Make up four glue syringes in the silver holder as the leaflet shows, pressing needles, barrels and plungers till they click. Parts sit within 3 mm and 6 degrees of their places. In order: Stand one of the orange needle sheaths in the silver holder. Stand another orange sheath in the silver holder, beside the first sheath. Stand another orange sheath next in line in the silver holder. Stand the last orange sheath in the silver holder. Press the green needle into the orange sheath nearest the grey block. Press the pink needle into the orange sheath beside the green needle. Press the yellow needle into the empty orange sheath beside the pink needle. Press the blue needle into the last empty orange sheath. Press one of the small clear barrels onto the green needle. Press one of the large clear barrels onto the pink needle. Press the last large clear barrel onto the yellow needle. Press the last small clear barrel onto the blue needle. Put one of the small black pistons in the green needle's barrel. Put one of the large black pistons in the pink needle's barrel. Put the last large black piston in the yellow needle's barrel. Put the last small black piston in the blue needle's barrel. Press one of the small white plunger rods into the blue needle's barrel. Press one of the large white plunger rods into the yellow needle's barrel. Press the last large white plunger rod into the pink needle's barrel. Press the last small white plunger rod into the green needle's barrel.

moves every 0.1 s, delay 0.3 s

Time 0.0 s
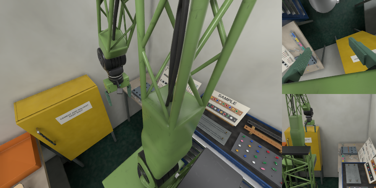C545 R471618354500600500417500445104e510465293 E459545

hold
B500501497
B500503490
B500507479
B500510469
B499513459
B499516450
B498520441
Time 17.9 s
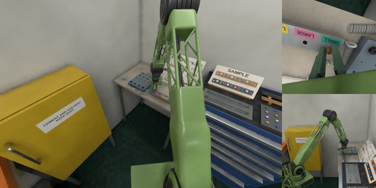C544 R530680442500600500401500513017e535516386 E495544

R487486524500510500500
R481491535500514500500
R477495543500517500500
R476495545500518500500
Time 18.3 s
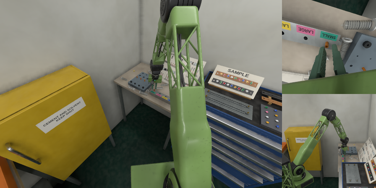C544 R528673446500600500402500518022e533514384 E495544

R475495545501518501500
R475497544501517501500
R479497539501515500500
R482500531500513500500
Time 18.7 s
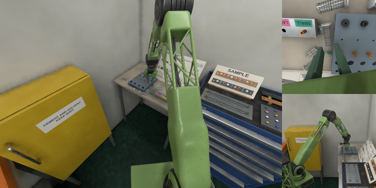C544 R517671467500600500411500545028e527521390 E495544

R489503520500508500500
R495506510501504500500
R498505504
R500503501
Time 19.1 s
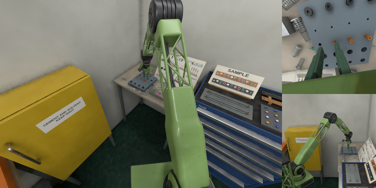C544 R510670479500600499420500560028e523529396 E495544

R500502500
hold
hold
hold
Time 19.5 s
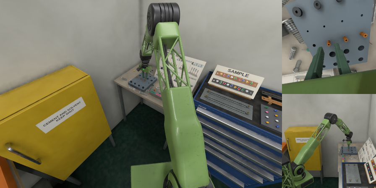C544 R509672481500600500421500562028e523530397 E495544

R501506500500500500492
R500511500
R500516500
R500516500
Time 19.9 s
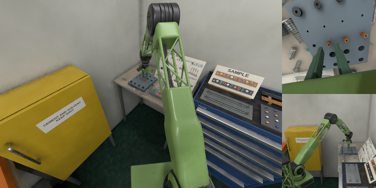C544 R509674481500600500421500562025e523530398 E495544

R500515500
R500511500
R500507500
R500505500
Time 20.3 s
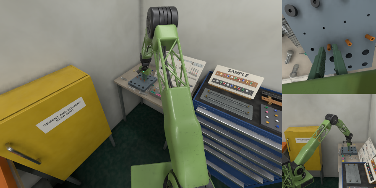C544 R509679481500600500421500562020e522534400 E495544

hold
hold
R500499500500500500480
hold
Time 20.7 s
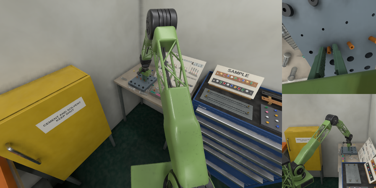C544 R509682481500600500421500562020e522535401 E495544

hold
hold
hold
hold
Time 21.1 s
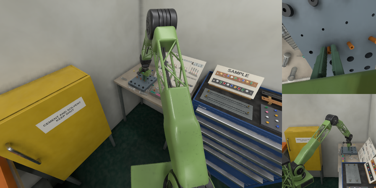C544 R509681481500600500421500562008e522535401 E495544

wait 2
R500495500
R500489500
R500482500
R501479499
